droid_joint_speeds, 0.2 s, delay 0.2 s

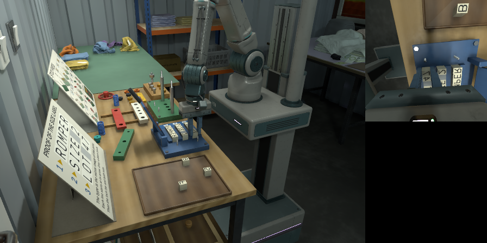R joints -7 23 19 138 -20 21 -44, 364 136 47, 0 1 -100, 100 -5 0, 21. Torso joints 479. Base. Camera 760 981 569, -34 -82 -46, -92 39 -1

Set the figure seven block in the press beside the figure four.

[0.00, 0.00, 0.01, 0.00, 0.01, 0.00, 0.00, 0.67, 0.000, 0.000, 0.000, 0.00]
